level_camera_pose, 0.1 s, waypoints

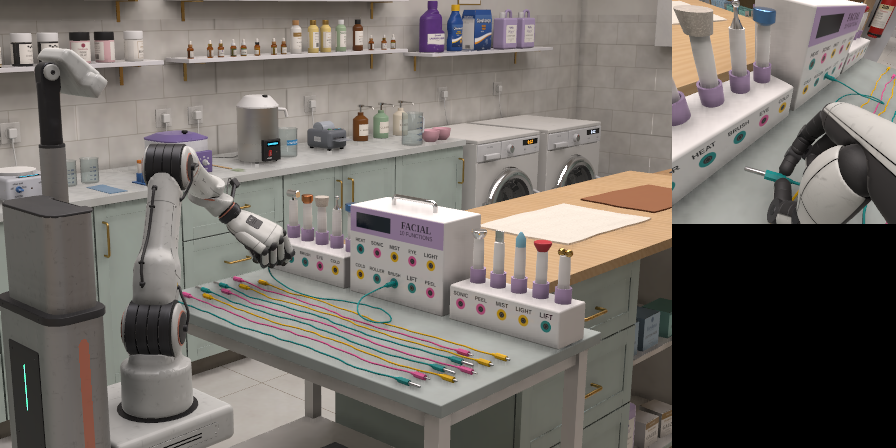R -172 691 2516, 16 90 41, 92 2 -40, 0, tips 24 51 155, 26 78 156, 9 64 89, -14 60 80, -31 60 72. Base. Camera 746, 0 22 98, 100 0 0
R457673879516590541592502460000t500500500i500500500m500500500r500500500l500500500 B500500500

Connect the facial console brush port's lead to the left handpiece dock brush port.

R460673879522590537582502443000t501509496i501492496l501499500
